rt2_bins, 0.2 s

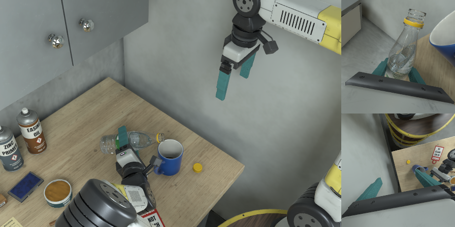R 438 -266 329, 0 0 -100, 0 100 0, 110. L 658 -71 89, 76 -62 -19, -40 -21 -89, 59. Camera 130 441 997, 40 -55 -73, -77 -64 6

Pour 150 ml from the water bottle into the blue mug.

0 128 128 128 128 128 128 0 127 127 126 131 121 128 131
